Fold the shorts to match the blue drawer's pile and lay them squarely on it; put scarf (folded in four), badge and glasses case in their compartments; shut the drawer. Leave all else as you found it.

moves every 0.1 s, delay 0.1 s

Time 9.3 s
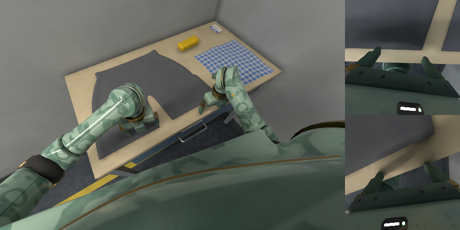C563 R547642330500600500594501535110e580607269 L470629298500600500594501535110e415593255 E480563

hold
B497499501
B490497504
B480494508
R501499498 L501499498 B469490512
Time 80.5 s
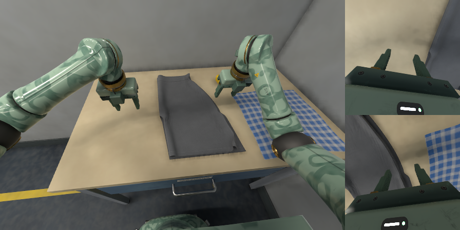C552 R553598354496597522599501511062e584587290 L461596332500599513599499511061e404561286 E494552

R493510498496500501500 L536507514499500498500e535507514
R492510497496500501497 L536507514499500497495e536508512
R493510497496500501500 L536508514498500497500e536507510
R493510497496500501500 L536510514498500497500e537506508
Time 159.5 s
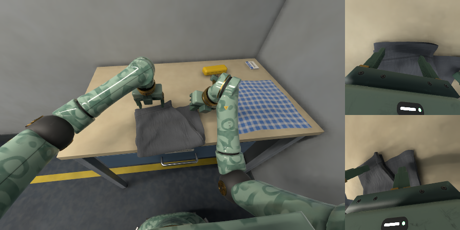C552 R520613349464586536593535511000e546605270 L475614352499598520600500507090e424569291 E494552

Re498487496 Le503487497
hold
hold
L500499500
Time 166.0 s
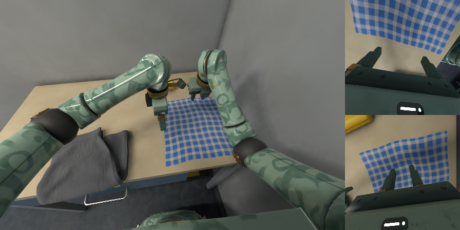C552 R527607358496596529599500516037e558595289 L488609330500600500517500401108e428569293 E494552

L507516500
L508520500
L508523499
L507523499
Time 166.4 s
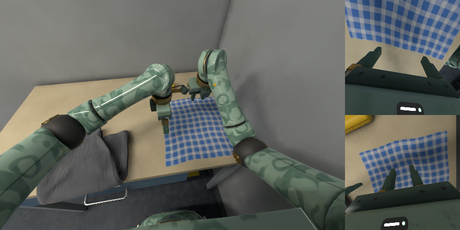C552 R527607358496596529599500516037e558595289 L492617330500600500517500401108e432574291 E494552

L506522499501501500500
L505522500
L502519500
L501514500e504511494
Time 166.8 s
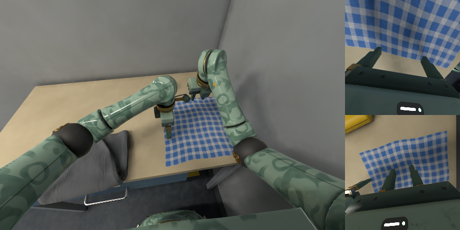C552 R527607358496596529599500516037e558595289 L494626330500600500516500401108e435579288 E494552

L500508499e503507495
Le501503498
hold
hold
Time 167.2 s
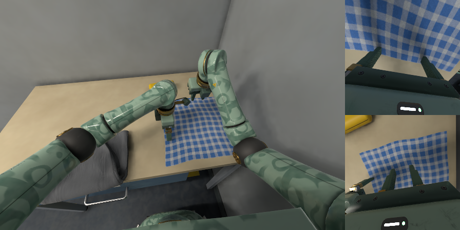C552 R527607358496596529599500516037e558595289 L494629330500600500516500401108e436581287 E494552

hold
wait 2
L500501500
L500502500
L500502499
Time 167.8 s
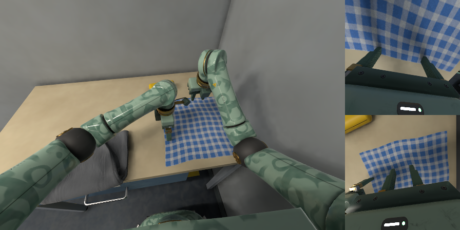C552 R527607358496596529599500516037e558595289 L494629330500600500516500401108e436581287 E494552

L500502499
L500502500
L500503500
hold
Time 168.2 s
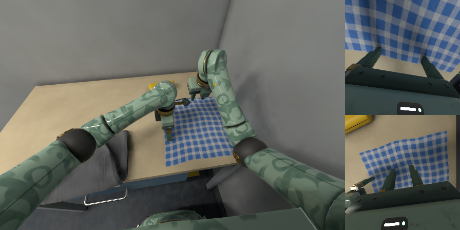C552 R527606358496595529599500516037e558595289 L494630330500600500516500401108e436581287 E494552

L500502500
hold
hold
L500501499
hold
hold
L500502500
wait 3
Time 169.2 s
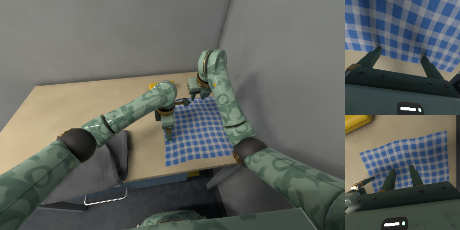C552 R527607358496595529599500516037e558595289 L494630330500600500516500401108e436581287 E494552

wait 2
L499502499
L497502499
L495502499
L492503499
L489502498
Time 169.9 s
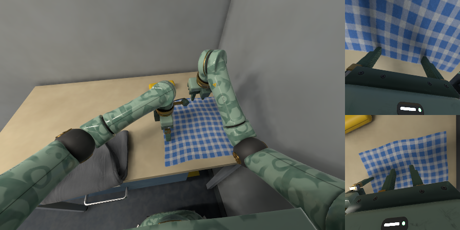C552 R527607358496595529599500516037e558595289 L492630330500600500516500401108e434582287 E494552

L486502498
L485503498
L484503498
L483502497
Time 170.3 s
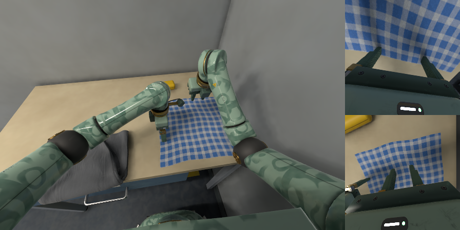C552 R527607358495595529599500516037e558595289 L487630329500600500516500401108e429582286 E494552

L483502497
L484503497
L484503497
L483503497
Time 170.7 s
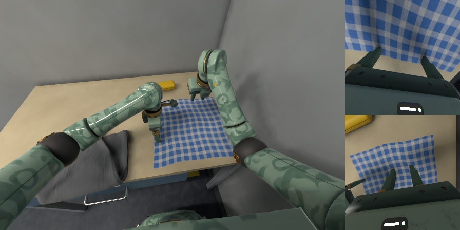C552 R527607358495595529599500516037e558595289 L480630328500600500516500401108e423583284 E494552

L483503498
L483503497
L484503497
L484503497
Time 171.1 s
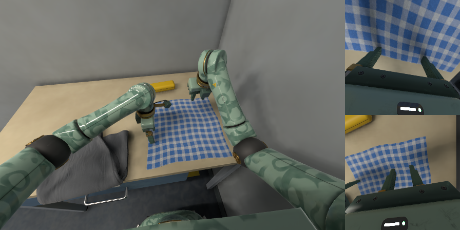C552 R527607358495595529599500516037e558595289 L474630327500600500516500401108e417583282 E494552

L484502498
L485502498
L487503498
L490502498
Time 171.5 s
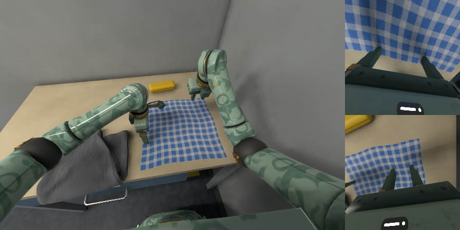C552 R527607358495596529599500516037e558595289 L469630326500600500516500401108e413582280 E494552

L492502499
L495502499
hold
hold
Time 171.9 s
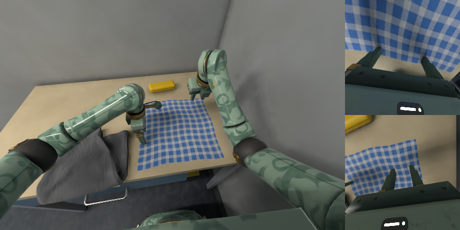C552 R527607358496595529599500516037e558595289 L467630326500600500516500401107e411582280 E494552

R501501501 L498496501501496500492
R501503503499500500500 L498490504501492500490
R501504504498500500500 L499485507501489499489
R502505505498500500500 L500483509501486499485
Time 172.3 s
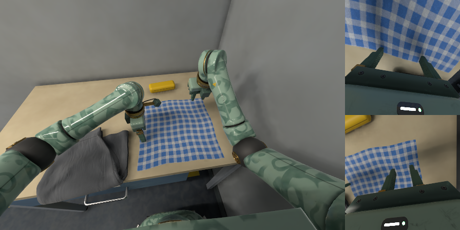C552 R527608359496596528599500516037e557594289 L466626327501600501526500403089e411580281 E494552

R503506506498500500500 L500486510501484499500
R503506506 L500490511501484500494
R503506506498500499500 L499494511501484499500
R503506506 L499496511501484499494
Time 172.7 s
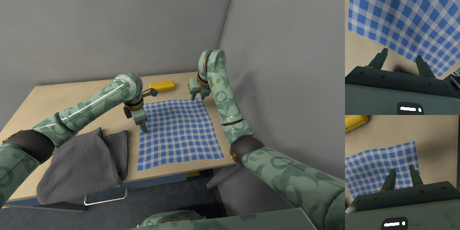C552 R528611362496597525599500516037e555593290 L466622332501600502548502412077e411576283 E494552

R503505506498500500500 L499497512501484499500
R503506506498500500500 L500496512501484499495
R503506506498500500500 L499496512501484499500
R502505506 L499497511501485500494
